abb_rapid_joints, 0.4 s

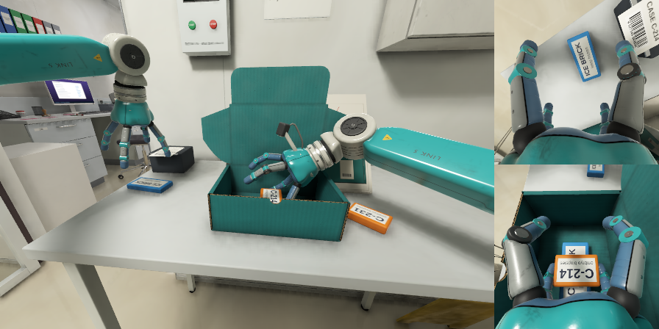R joints 49 21 -37 74 -92 62 -99, 525 12 863, 3 83 -55, 69 -42 -59, 99, tips 0 -55 123, 55 0 123, 0 57 123, -58 0 123. L joints 66 49 -48 79 -118 102 51, 572 335 928, 13 21 -97, 95 24 18, 126, tips 0 73 123, 73 0 123, 0 -73 123, -73 0 123. Torso joints 417. Base. Head 6 21. Camera 170 9 1049, 93 9 -35, 10 -100 0
T_ROB_R: MoveAbsJ [48.9,20.9,-36.9,74.3,-92.2,62.2,-99.4], vmax, fine, tool0;
T_ROB_R: g_MoveTo 99.3;
T_ROB_R: Set_thumb [0.0,-55.3,123.0];
T_ROB_R: Set_index [54.8,0.0,123.2];
T_ROB_R: Set_middle [0.0,57.4,122.8];
T_ROB_R: Set_ring [-57.6,0.0,122.8];
T_ROB_L: MoveAbsJ [66.2,48.9,-48.3,79.5,-118.4,102.2,51.0], vmax, fine, tool0;
T_ROB_L: g_MoveTo 126.1;
T_ROB_L: Set_thumb [0.0,72.8,123.0];
T_ROB_L: Set_index [73.0,0.0,123.2];
T_ROB_L: Set_middle [0.0,-73.1,123.0];
T_ROB_L: Set_ring [-73.0,0.0,123.1];
Set_torso [416.7];
Set_base [0.0,0.0,0.0];
Set_head [5.6,20.5];

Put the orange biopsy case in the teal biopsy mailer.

T_ROB_R: MoveAbsJ [48.9,20.9,-36.8,74.2,-92.1,62.2,-99.5], vmax, fine, tool0;
T_ROB_R: g_MoveTo 84.7;
T_ROB_R: Set_thumb [0.0,-55.6,123.3];
T_ROB_R: Set_index [55.1,0.0,123.1];
T_ROB_R: Set_middle [0.0,15.5,116.8];
T_ROB_R: Set_ring [-16.1,0.0,116.8];
T_ROB_L: MoveAbsJ [66.1,46.3,-48.8,66.6,-121.0,99.6,57.4], vmax, fine, tool0;
T_ROB_L: Set_thumb [0.0,71.8,123.0];
T_ROB_L: Set_index [72.9,0.0,123.3];
T_ROB_L: Set_middle [0.0,-73.0,123.1];
T_ROB_L: Set_ring [-72.9,0.0,123.2];
Set_base [-0.2,0.0,0.0];
